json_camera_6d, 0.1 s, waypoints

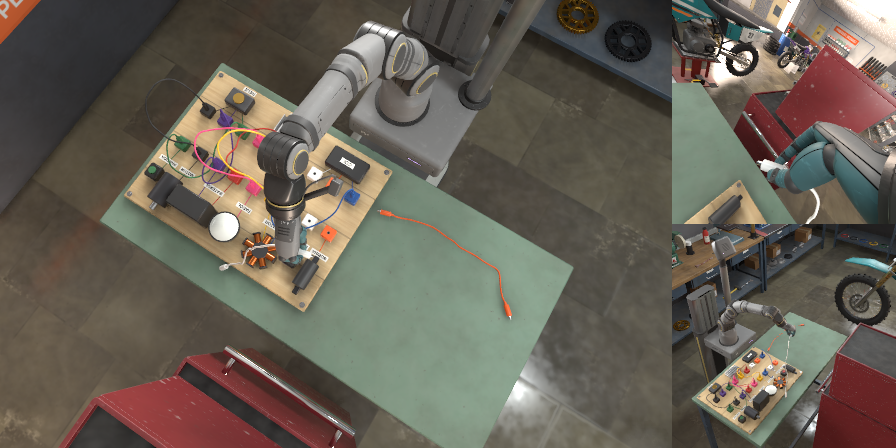R -66 52 850, 16 29 94, -26 94 -24, 1, tips 14 29 104, 13 48 106, 6 38 52. Base. Camera 1159, 0 -24 -97
{"arm": {"position": [-0.066, 0.052, 0.850], "rotation": [0.951, 0.210, -0.228, -0.264, 0.935, -0.237], "gripper": 0.001, "thumb": [0.014, 0.029, 0.104], "index": [0.013, 0.048, 0.106], "middle": [0.006, 0.038, 0.052]}, "base": [0.000, 0.000, 0.000]}

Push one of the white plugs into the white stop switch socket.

{"arm": {"position": [-0.046, 0.013, 0.807], "rotation": [0.975, 0.190, -0.112, -0.212, 0.948, -0.239], "gripper": 0.000, "thumb": [0.016, 0.050, 0.096], "index": [0.017, 0.028, 0.097], "middle": [0.006, 0.038, 0.052]}, "base": [0.000, 0.000, 0.000]}
